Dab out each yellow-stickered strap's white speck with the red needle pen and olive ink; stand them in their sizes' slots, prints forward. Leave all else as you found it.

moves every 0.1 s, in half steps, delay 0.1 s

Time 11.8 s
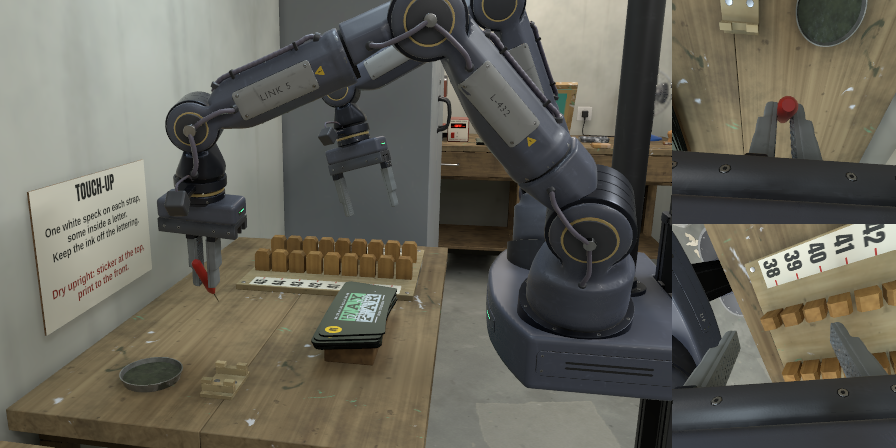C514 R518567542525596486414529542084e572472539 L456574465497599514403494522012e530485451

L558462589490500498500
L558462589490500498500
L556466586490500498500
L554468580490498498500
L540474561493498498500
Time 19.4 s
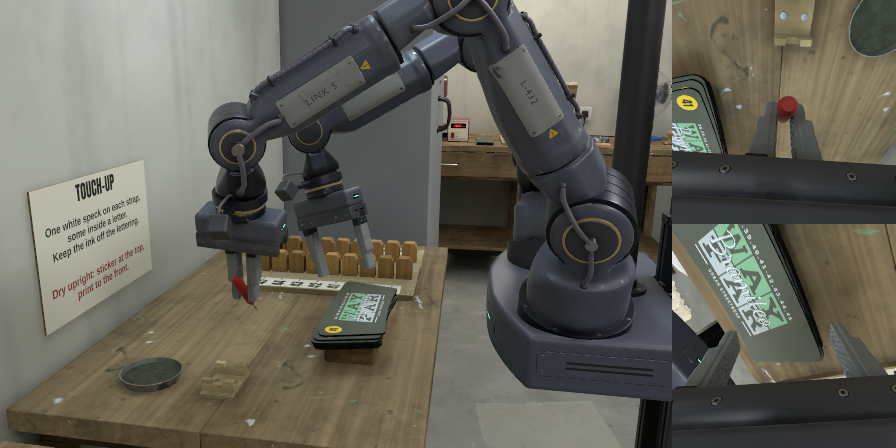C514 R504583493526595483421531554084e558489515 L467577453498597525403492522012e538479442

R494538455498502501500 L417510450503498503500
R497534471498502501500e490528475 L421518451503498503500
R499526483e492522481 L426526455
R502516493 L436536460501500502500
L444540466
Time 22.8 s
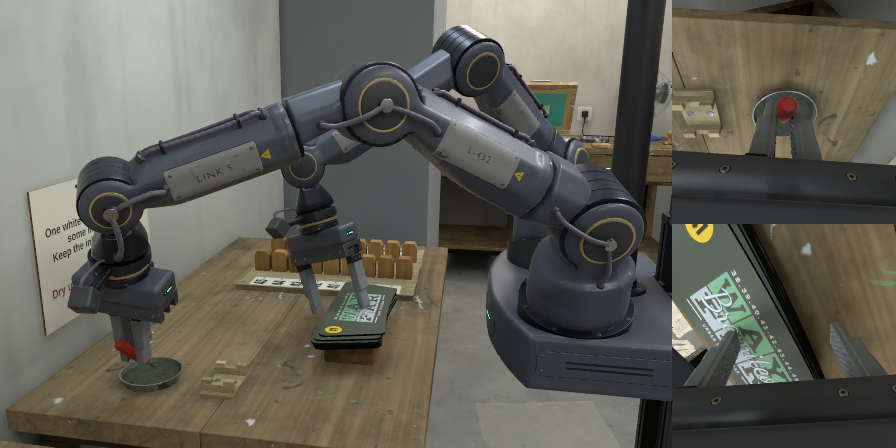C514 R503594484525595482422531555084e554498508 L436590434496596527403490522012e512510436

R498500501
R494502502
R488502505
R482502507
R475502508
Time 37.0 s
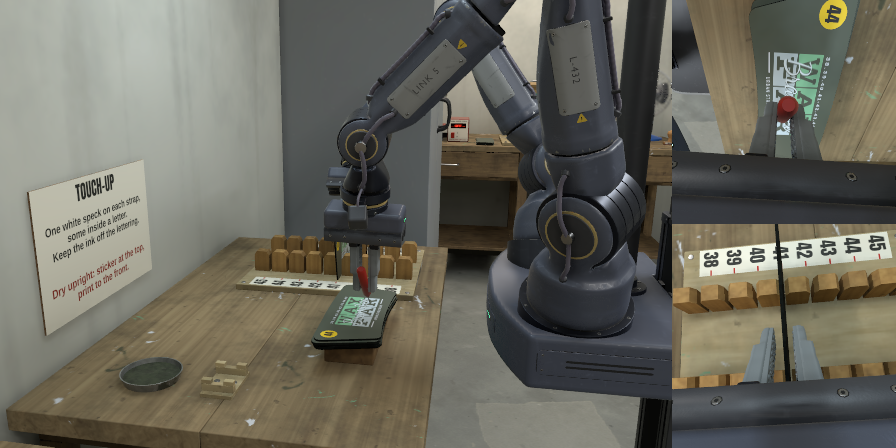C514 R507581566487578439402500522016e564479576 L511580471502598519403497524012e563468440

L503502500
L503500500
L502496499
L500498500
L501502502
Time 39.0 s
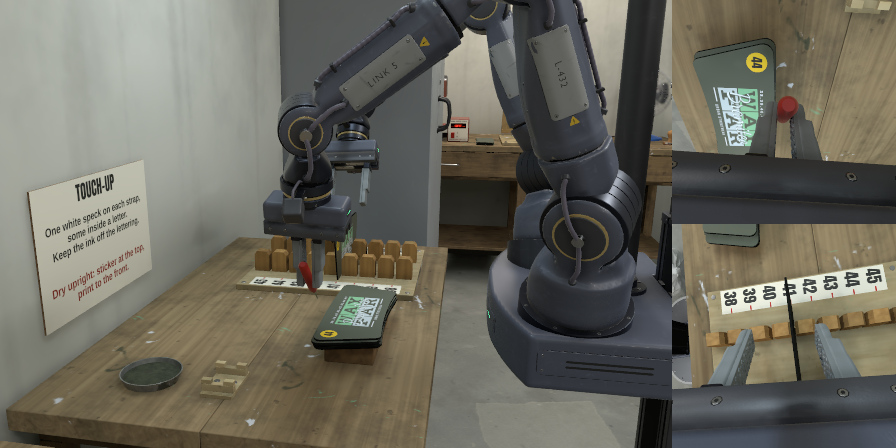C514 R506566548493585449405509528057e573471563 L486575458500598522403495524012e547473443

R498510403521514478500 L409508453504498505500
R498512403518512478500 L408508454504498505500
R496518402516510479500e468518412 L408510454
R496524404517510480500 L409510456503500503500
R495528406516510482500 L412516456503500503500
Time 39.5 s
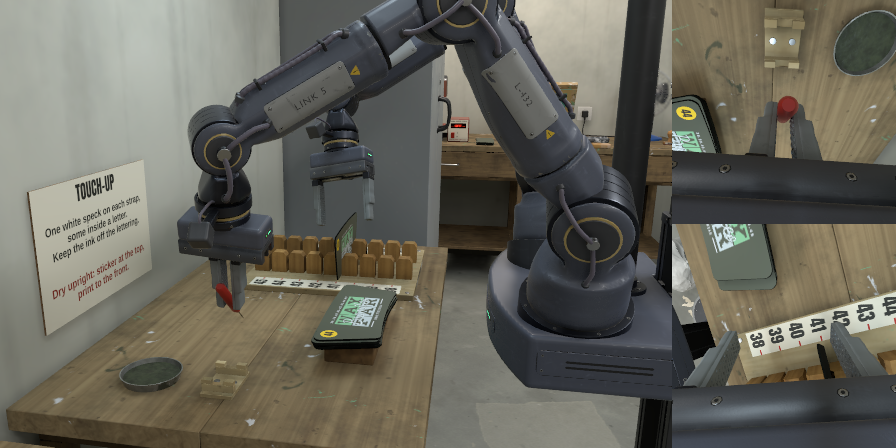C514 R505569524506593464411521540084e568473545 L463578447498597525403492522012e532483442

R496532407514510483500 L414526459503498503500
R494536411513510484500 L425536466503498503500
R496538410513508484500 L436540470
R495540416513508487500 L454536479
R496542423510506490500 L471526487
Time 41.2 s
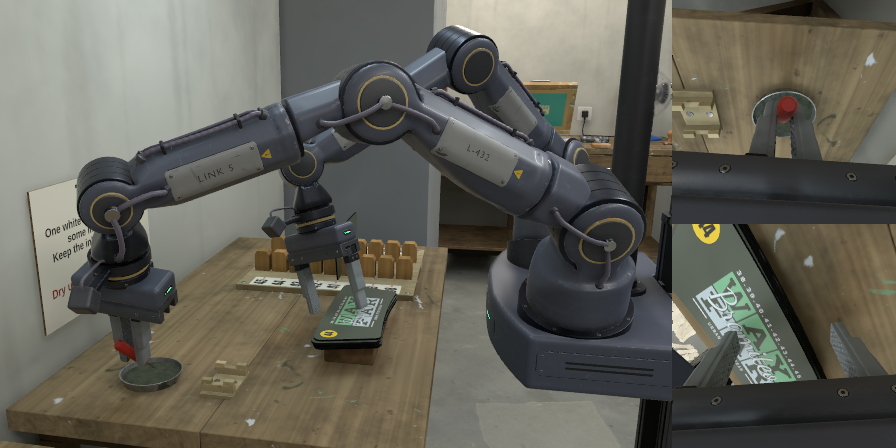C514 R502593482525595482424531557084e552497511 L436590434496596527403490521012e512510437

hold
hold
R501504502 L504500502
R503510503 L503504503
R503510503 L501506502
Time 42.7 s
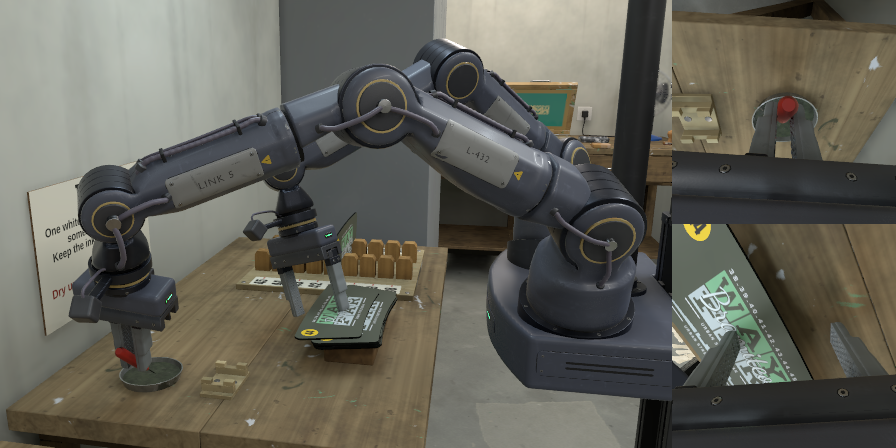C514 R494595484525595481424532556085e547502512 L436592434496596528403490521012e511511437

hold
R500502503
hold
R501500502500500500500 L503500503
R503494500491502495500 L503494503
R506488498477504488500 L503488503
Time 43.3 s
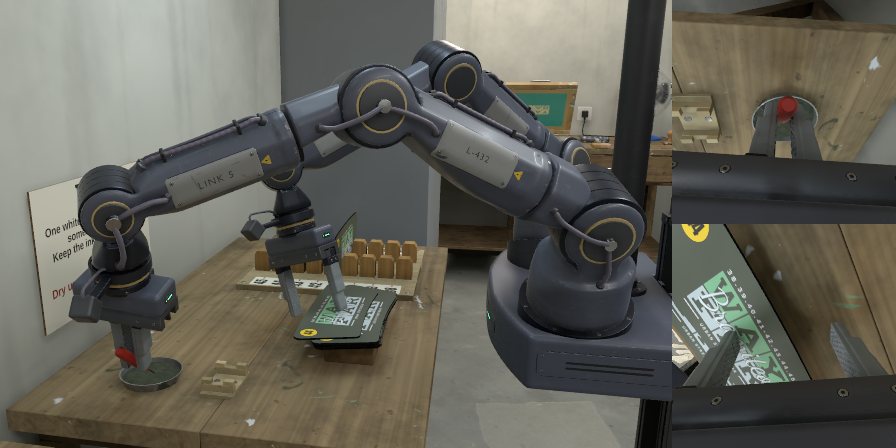C514 R494595484526594480424533556084e546503513 L436592434496596528403490521012e511511437

R510482497470504483500 L503480503
R510480497469504481500 L503480500
R510482497469504481500 L503484500
R509484498468504480500 L503490500
R509482498466502481500
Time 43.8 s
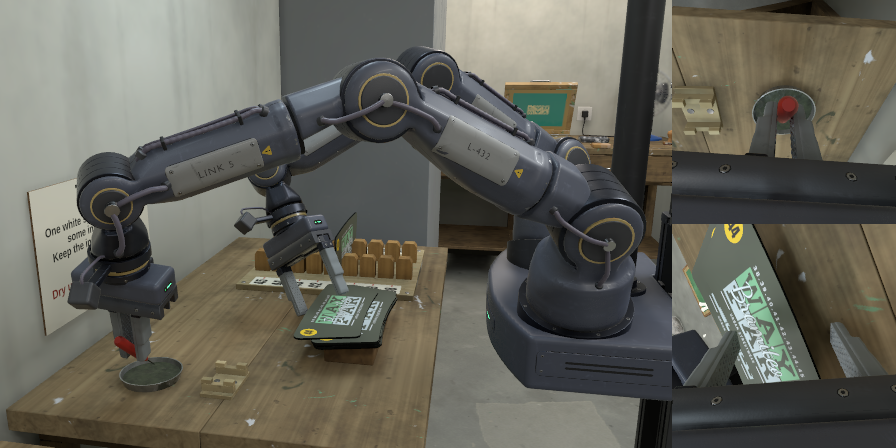C514 R495591483539580455434559547084e540504524 L436589434496596527403490521012e512509437

R508484501466502481500
R508484501468504480500
R508486501468504480500
R508486501468504480500
R508488501469504481500
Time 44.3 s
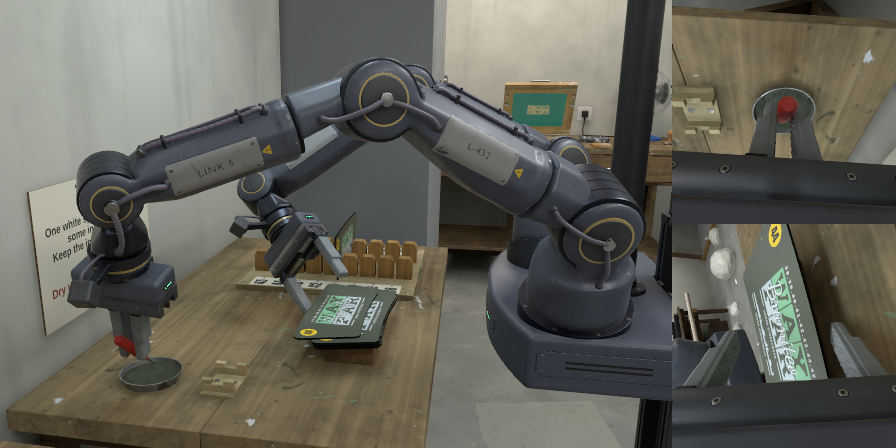C514 R497587482550554432448581526084e532510536 L436588434496596527403490521012e512509437

R507488502473504483500
R505490503477502485500e484532516
R504494502485502492500
R503496500491500495500
hold
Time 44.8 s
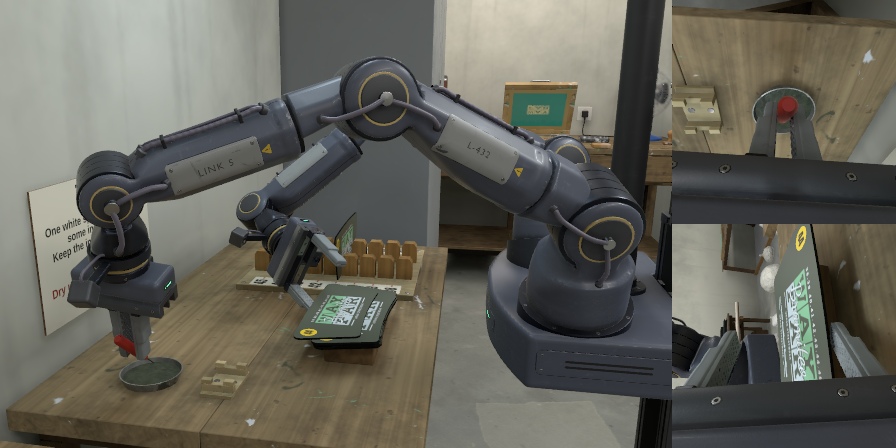C514 R498585483554533422459591510084e528518542 L436588434496596527403490521012e512509437

hold
hold
R504498502500502500460
R504500502500502500460
R501498502500500500460
R501498502
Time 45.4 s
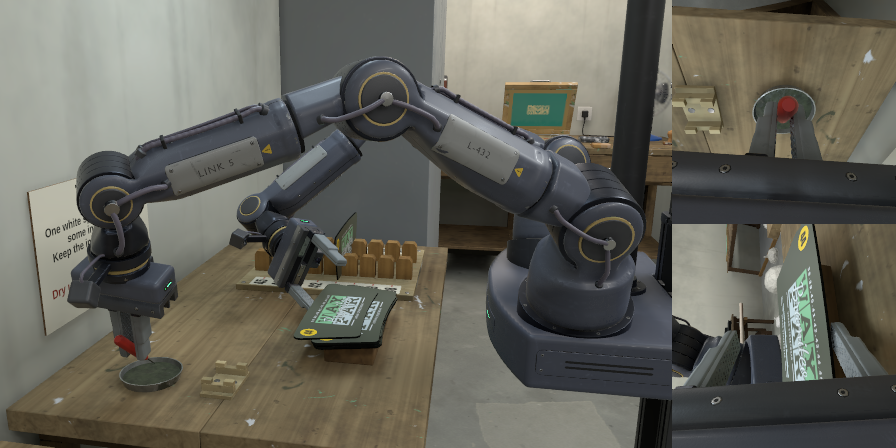C514 R498585483554531422461591509076e528519542 L436588434496596527403490521012e512509437

R504498502500500500460
R504500502501500502460
R503498500501500502460
R501498502500500500460
R501498502498500501471
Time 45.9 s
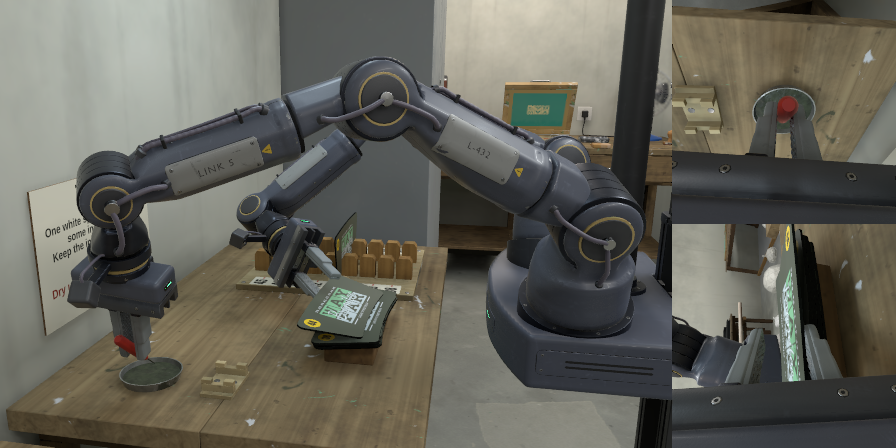C514 R498585483554532422460591510029e528518542 L436588434496596527403490521012e512509437

hold
R503500500500500500500
hold
R502490506501500504500
R501470514502500512500
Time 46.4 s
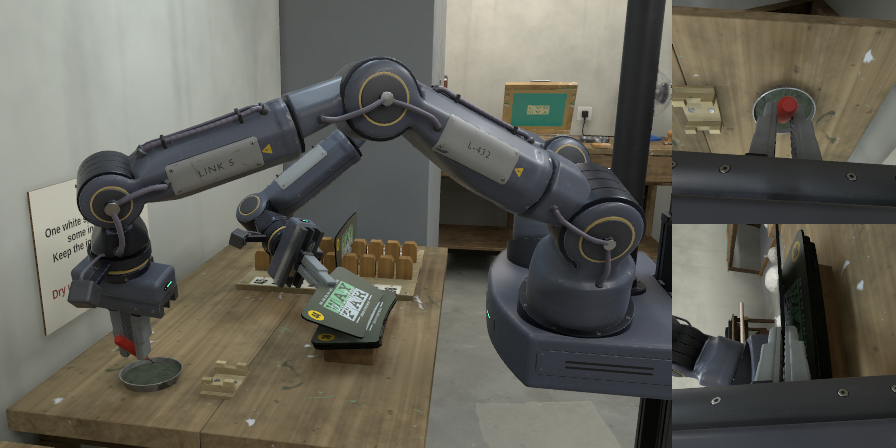C514 R498584483554531422461592509002e528518542 L436588434496596527403490521012e512509437

R499444524504500517500
R496424532506498523500
R493416545506498529500
R490418557507498530500
R489428571507500533500
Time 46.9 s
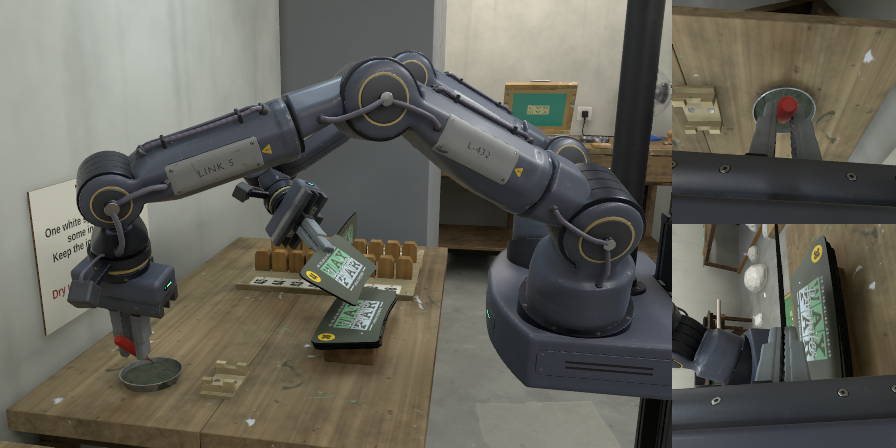C514 R497569490548543424445583512002e535503546 L436588434496596528403490521012e512509437

R488444583508500535500
R487460591510498534500 L508488509
R484474599510498534500 L515472524497500500500
R483482602507500533500 L526456544493500501500
R483484602507500533500e524482532 L538448562490500498500
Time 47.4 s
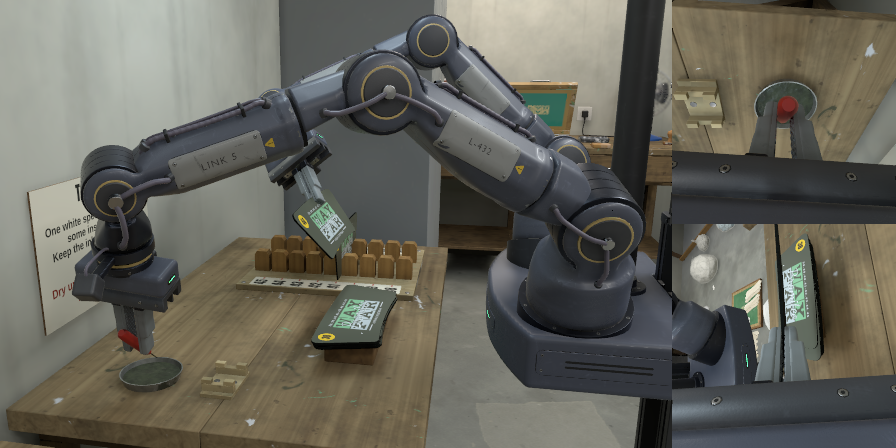C514 R492556512531562428422560518002e547488556 L438586436496596527403490521012e513506439

R483484605508500532500 L548448577490500498500
R482486603508498532500 L552458584489500499500
R483486605510498534500 L554466587487500497500
R483484602507500533500 L554470587489500496500
R482484603507500533500 L556468589490500498500
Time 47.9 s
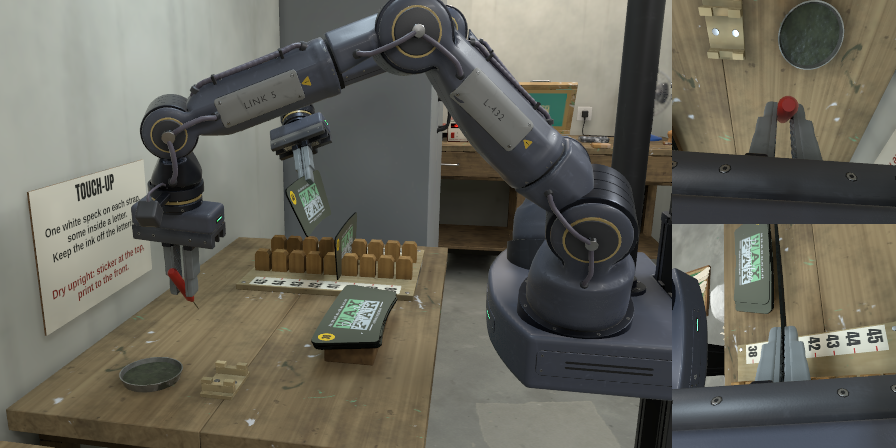C514 R487552543508574434406529520002e556483568 L451574459498599516403494522012e527487454

R482490603508500532500 L556468589489498499500
R484506594509500529500 L556470589489498499500
R487528576506500523500 L553470586490500498500
R491550555503500516500 L553470586490500498500
R494564531501500507500 L549472581490500498500
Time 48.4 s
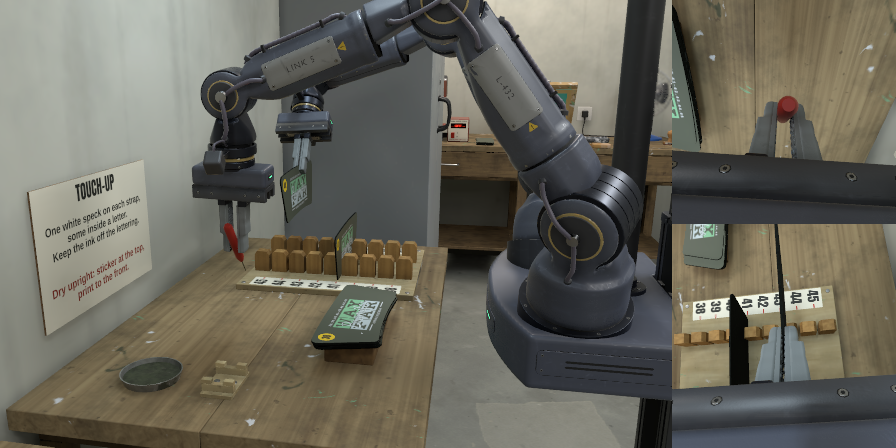C514 R482553566490578438402504521002e558483575 L464566481499600507402497522012e538479464

R498564517 L545476570492500496500e527494545
R500552510501500502500 L534482550493500498500
R499530506 L519490529
R500512500 L508496509
L503498500
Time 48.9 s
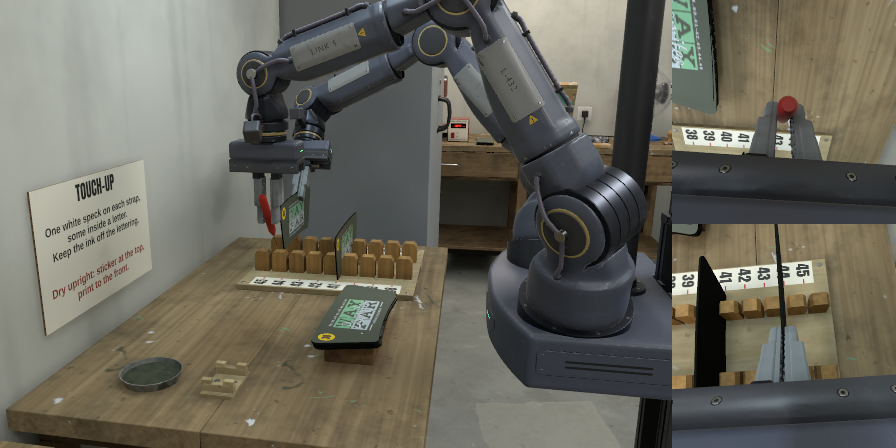C514 R481567572487578438402500521002e554488579 L474561497500600500402500522012e545477473

R503498497
hold
R503504497 L507502489
R503518497 L517506473503500500500
R503532497 L529512453506500501500
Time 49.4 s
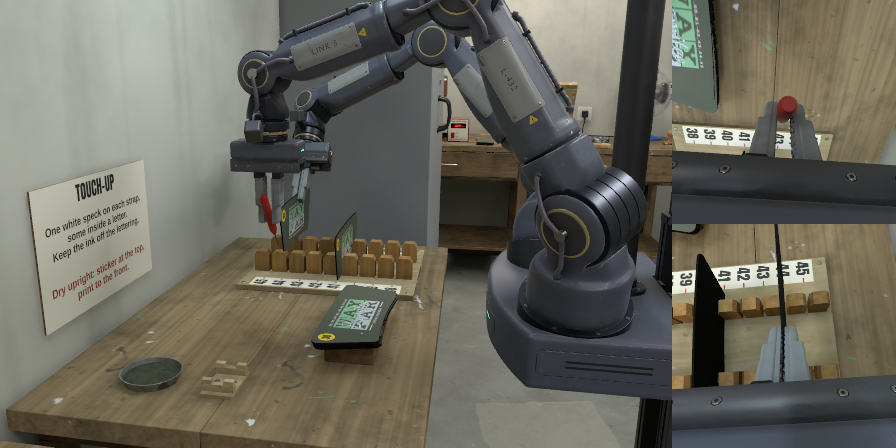C514 R481569572487578439402500521002e554489579 L475562496500600500402500522012e546476471

R502540499 L540516436507502499500
R502540499 L547520425509502498500
R502534499 L549522421509502498500
R502524499 L549520421508502501500
R503518500 L550522419508500501500
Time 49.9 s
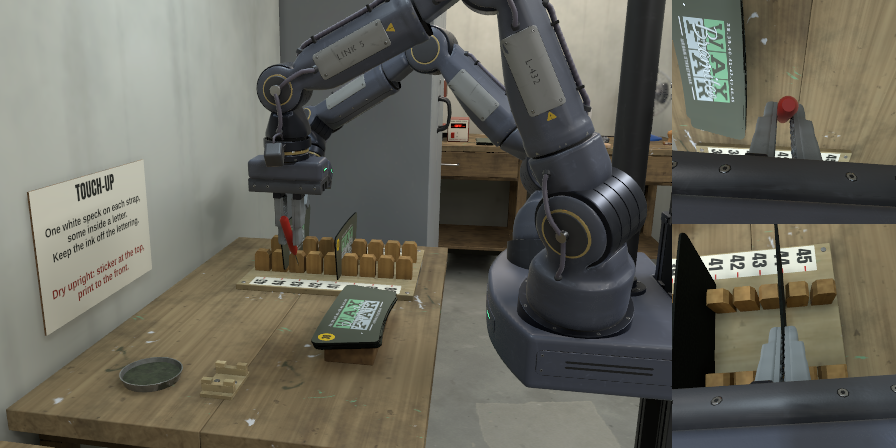C514 R481578572487578438402500521002e551492580 L484566480501600507403499523012e552471459

R503510500 L550522419509500498500
L550520422509502498500
R502500499 L548520424507502499500
L547522425507502499500
L542522434507502499500
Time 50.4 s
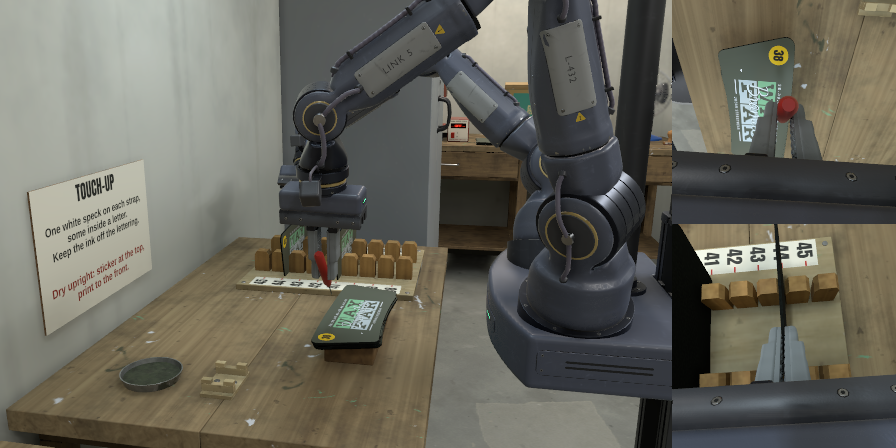C514 R481581572487578439402500521002e550493581 L499573456501599516403497524012e562468439

L533522446
L527520457
L520518468
L513512481500500500500
L506506492
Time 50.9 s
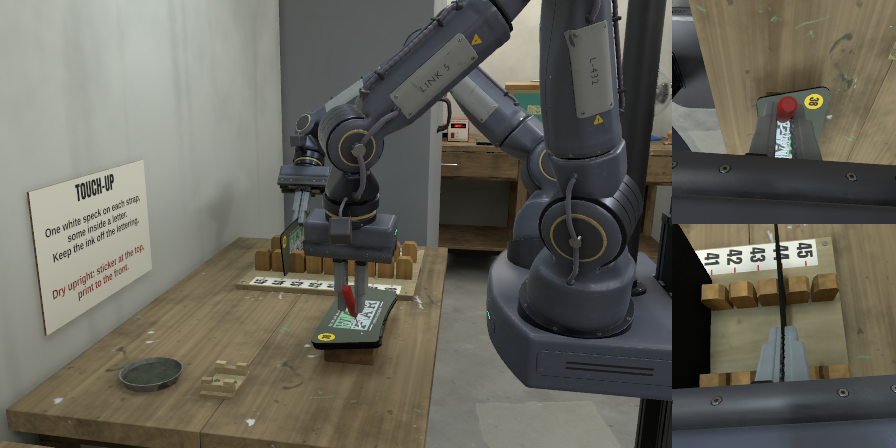C514 R481581572487578439402500521002e550493581 L506579444502598519403497525012e564468435

hold
hold
hold
R503500500500500500514 L502502506
L503504510
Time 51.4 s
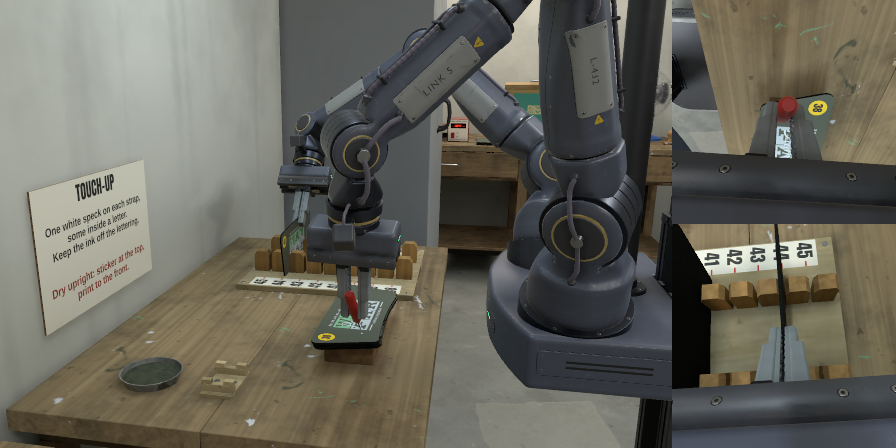C514 R481581572487578439402500521002e550493581 L506579444502598519403497525012e563468435

L502504509
L503504503
L503504500
L503504500
L502500499
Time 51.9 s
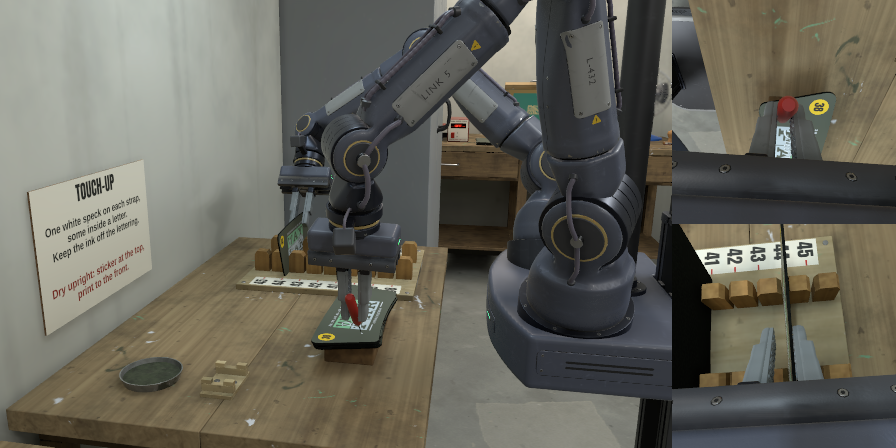C514 R481581572487578439402500521016e550493581 L507581445502598519403497524012e562469436

L502496499
L502498499
L502502499
L502500499
L500496497
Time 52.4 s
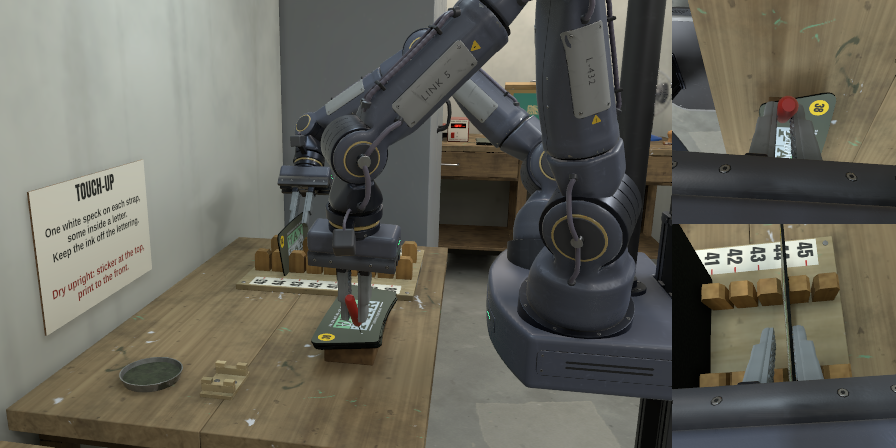C514 R481581572487578439402500521016e550493581 L507581445502598519403497525012e562469436

L500498497
L502502499
L503500500
L504496499
L504498499
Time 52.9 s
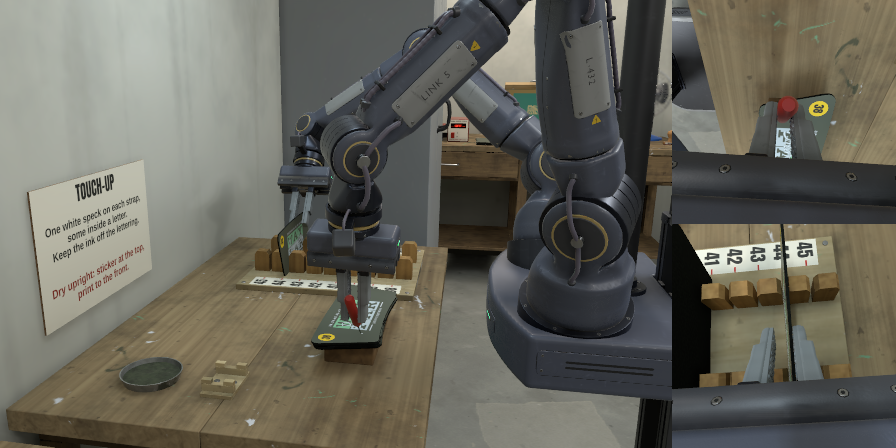C514 R481581572487578439402500521016e550493581 L506581445502598519403497525012e562469436

hold
hold
L503498500
hold
L504500502
L503500503
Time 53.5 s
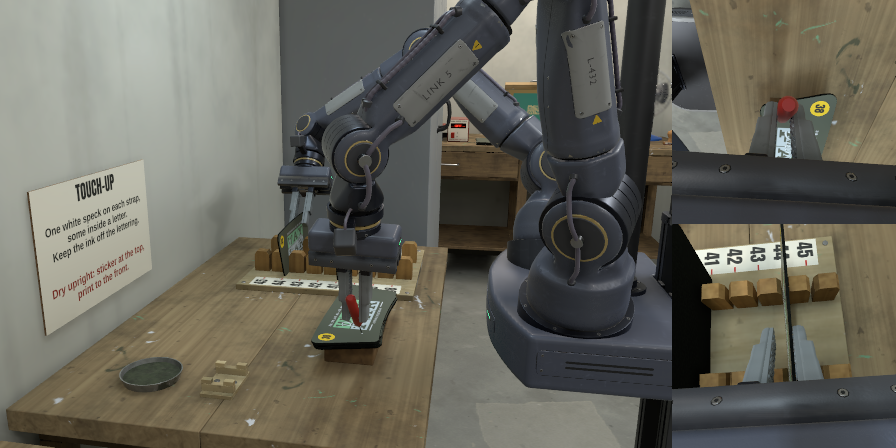C514 R481581572487578439402500521016e550493581 L507581445502598519403497525012e563469435

L501496502
L501498502
hold
hold
L502494499
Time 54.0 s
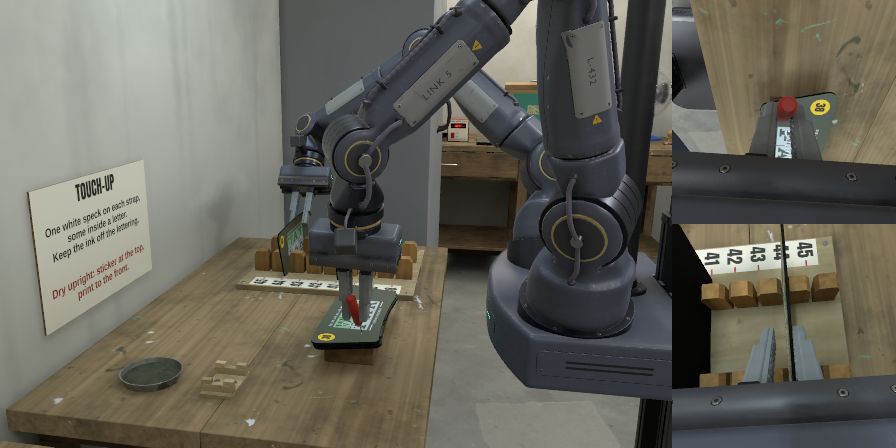C514 R481581572487578439402500521016e550493581 L507581445502598519403497525012e562469435

L501490494
L498490491
hold
hold
hold
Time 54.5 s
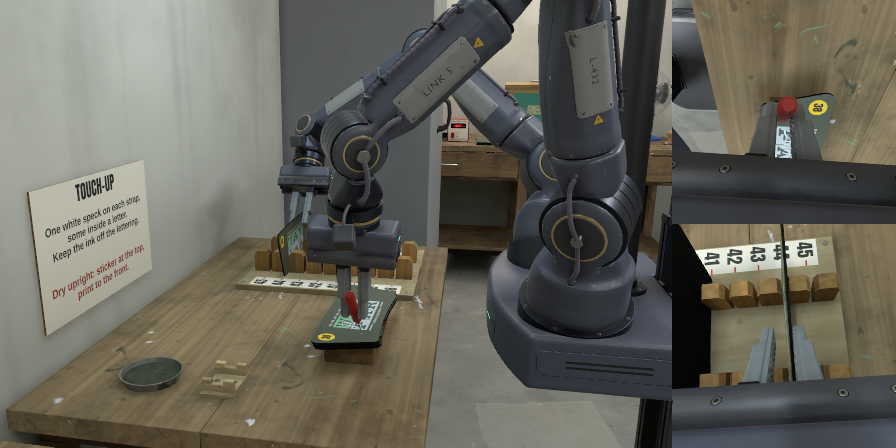C514 R481581572487578439402500521016e550493581 L506579444502598519403497525012e563469435

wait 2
R502500499
hold
R503498497
Re496498493
R502498499
hold
L504500502
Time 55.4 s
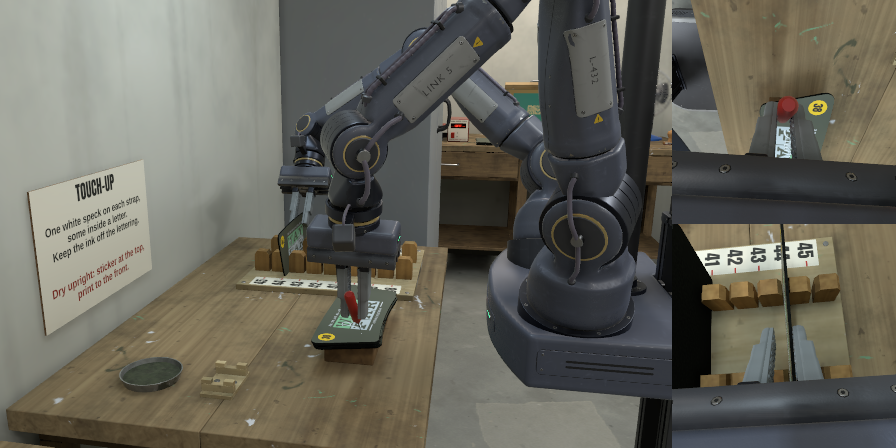C514 R481581571487578439402500521016e549493580 L506579444502598519403497525012e563468435

L504502505
L503504503
L501504502
L502504499
L502504499
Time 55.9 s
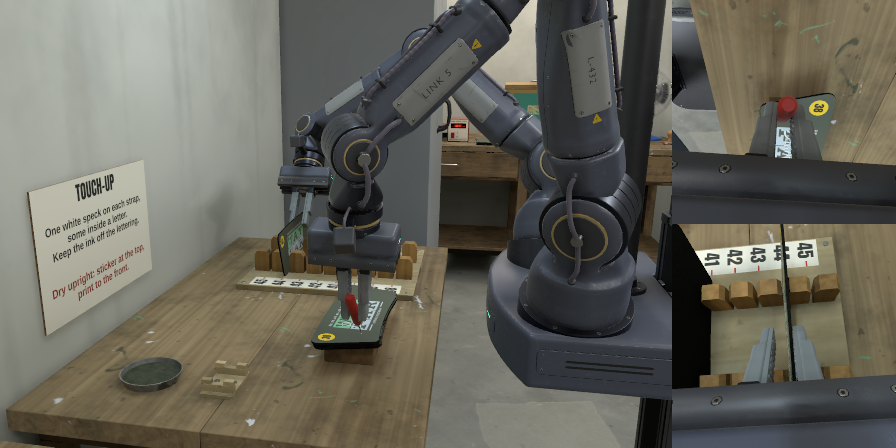C514 R481581571487578439402500521016e549493580 L507581444502598519403497525012e562468435

L503500500
L503496500
L503498500
L503502500
L503500500
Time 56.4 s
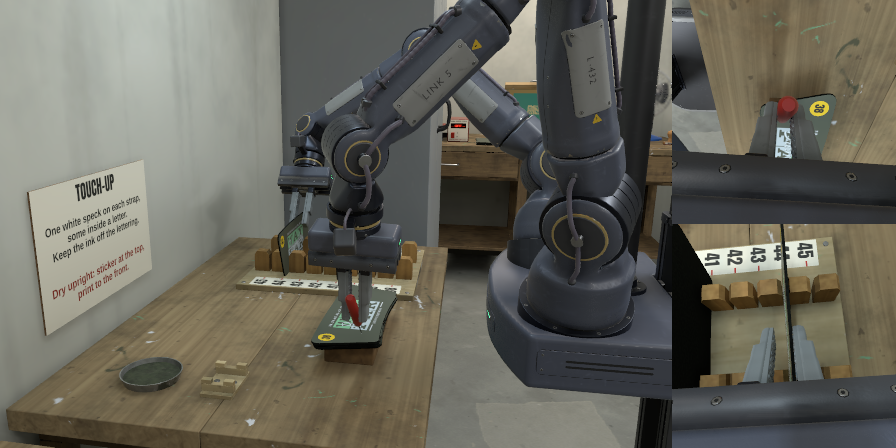C514 R481581571487578439402500521016e549493580 L507581444502598519403497525012e562468435

L501496502
L501498502
hold
L502498499
L502494499
L502490496
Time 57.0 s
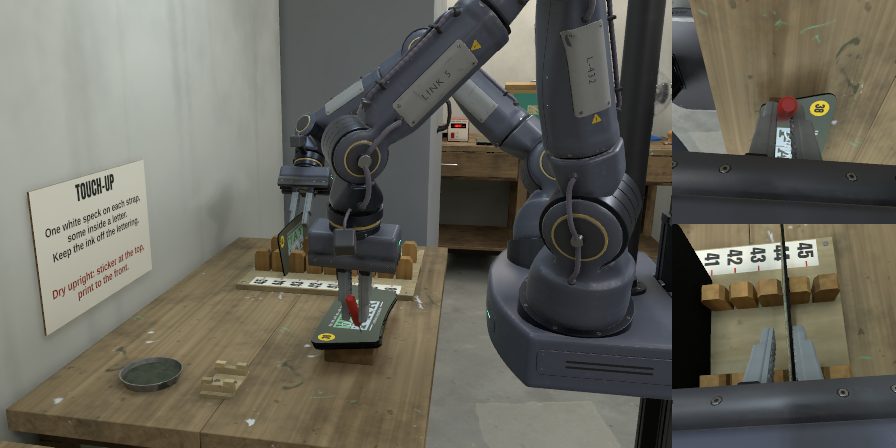C514 R481581571487578439402500521016e549493580 L507581445502598519403497525012e562468435

L499490493
L501494494
hold
hold
L503500503
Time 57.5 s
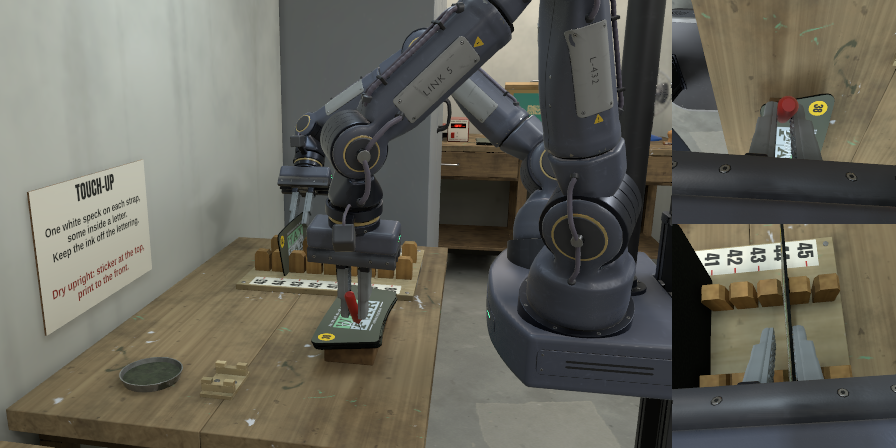C514 R481581571487578439402500521016e549493580 L507579444502598519403497525012e563468435

L504504507
L502506506
L503504503
L503504500
hold
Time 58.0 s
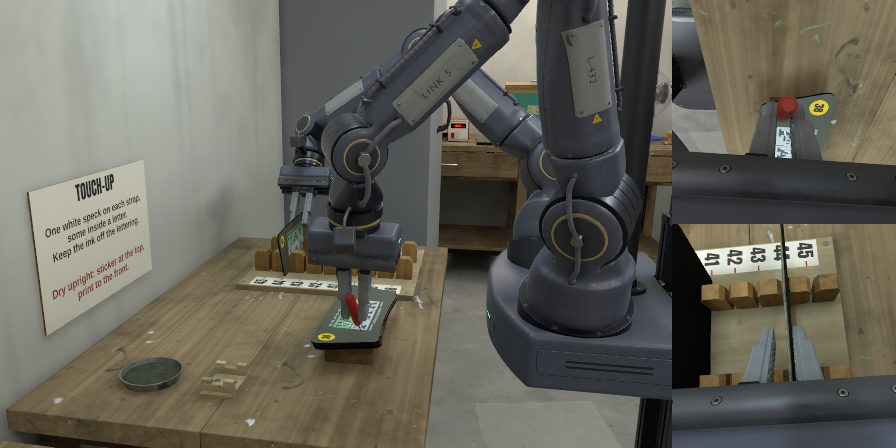C514 R481581571487578439402500521016e549493580 L507581445502598519403497525012e562468435

hold
L503496500
L503498500
L503502500
L500500500
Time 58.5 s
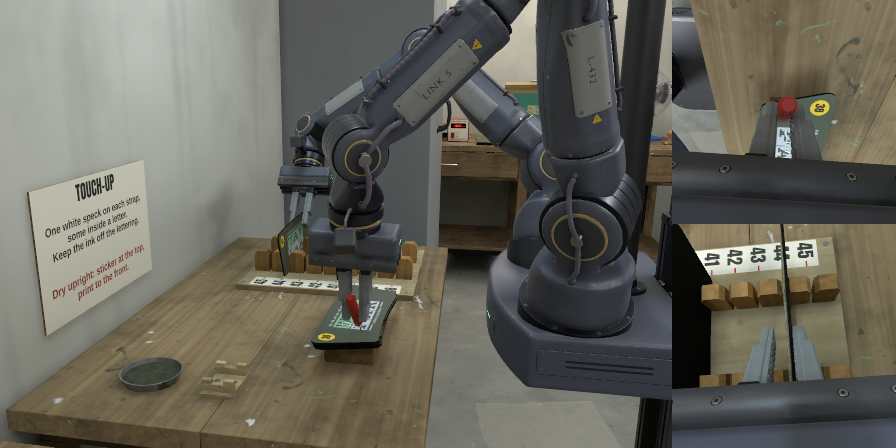C514 R481581571487578439402500521016e549493580 L507581445502598519403497525012e562468435

L500496500
L502498499
L502500499
L503498500
L501494502
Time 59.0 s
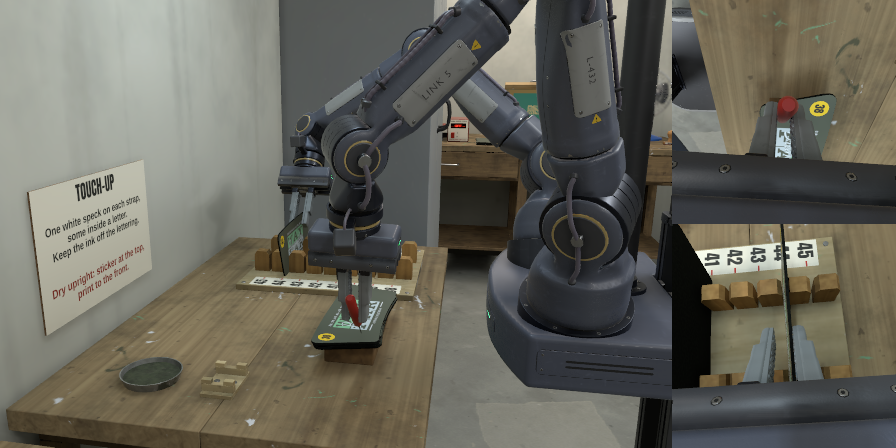C514 R481581571487578439402500521016e549493580 L507581445502598519403497525012e562468435

L502490496
L501490492
hold
hold
hold
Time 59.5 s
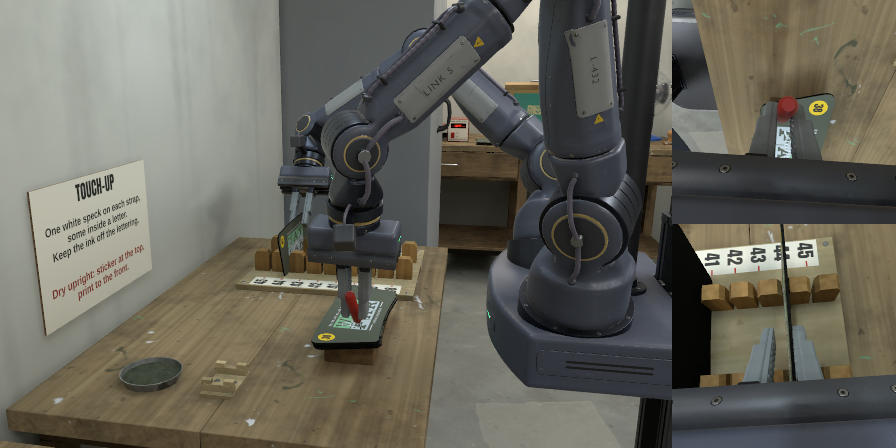C514 R481581571487578439402500521016e549493580 L507579444502598519403497525012e563468435

R502474496 L483484498
R500448487500502500540 L462472495501500502500
R503428469505504496540 L435476491504498502500
R511428447508504491540 L413488486504498502500
R518456425513508484540 L402498485504498502500
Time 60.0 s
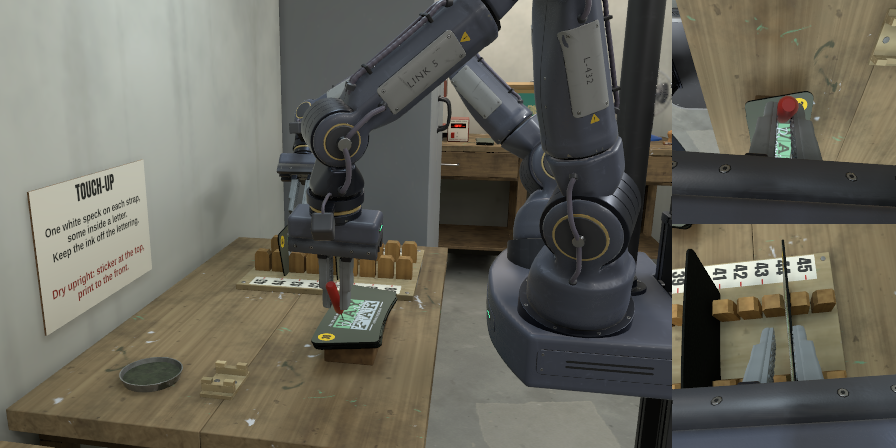C514 R482570567487579441403501523024e555486575 L496575442501598521403496524012e555470438

R527484405517512480540 L398504486505498503500
R531500396521512478538 L399508485504500505500
R531504399519512476500 L402508485504500505500
R531508399518512478500 L399508488504498505500
R531514399519512479500 L398510486504498505500
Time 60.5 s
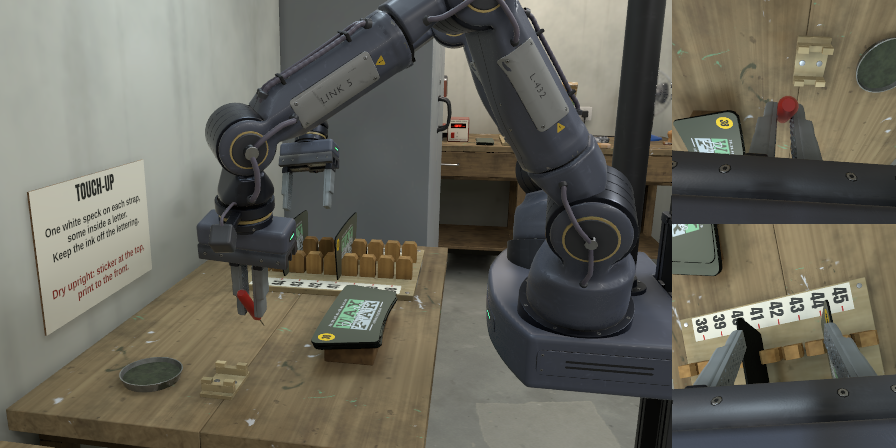C514 R488567544497589454407514533080e559479560 L471577439499597524403493523012e537480442

R531518399519512479500 L402518488504498505500
R529522398517512480500 L405526488504498505500
R526528403514510483500e489518418 L419534490
R525532401514510483500 L431542492501500502500
R523536406513510484500 L452538496
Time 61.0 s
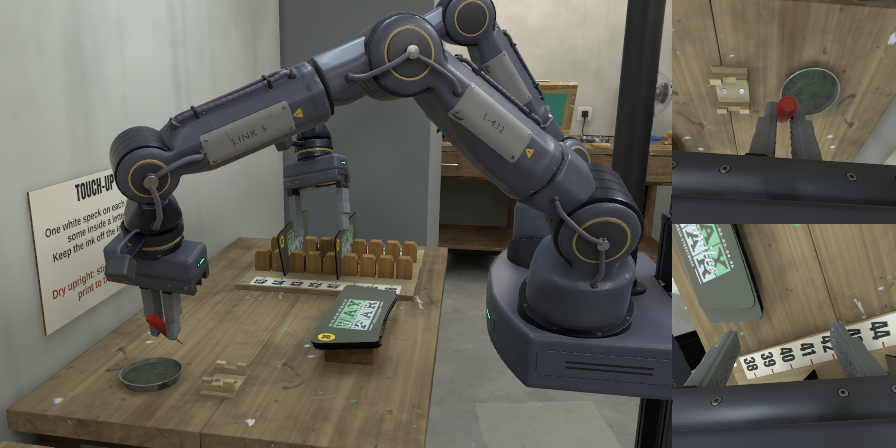C514 R496574513511595470416525547084e558481534 L442584435497596527403490521012e514504440

R522538404513510484500 L470528499
R522540407511508485500 L487512500
R521542412510506487500
R515544430508506491500
R509546448505504493500 L503498503
